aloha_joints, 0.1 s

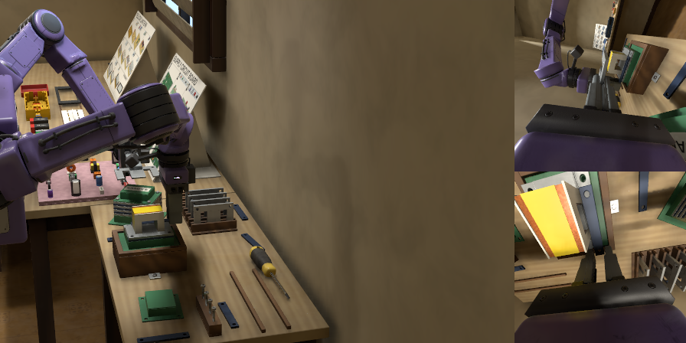R joints 112 7 64 93 -45 -80 100, 446 42 860, 0 0 -100, 2 100 0, 20. L joints 137 54 0 116 61 -82 -36, 384 173 928, -2 -100 0, 0 0 -100, 5. Torso joints 677. Base. Camera 120 -1618 1591, 28 90 -35, 96 -29 2
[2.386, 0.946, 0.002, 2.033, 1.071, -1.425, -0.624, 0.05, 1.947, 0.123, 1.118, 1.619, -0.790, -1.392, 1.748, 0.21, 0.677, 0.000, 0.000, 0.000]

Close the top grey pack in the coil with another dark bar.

[2.385, 0.947, 0.003, 2.033, 1.071, -1.427, -0.624, 0.00, 1.946, 0.122, 1.118, 1.617, -0.790, -1.393, 1.747, 0.27, 0.677, 0.000, 0.000, 0.000]
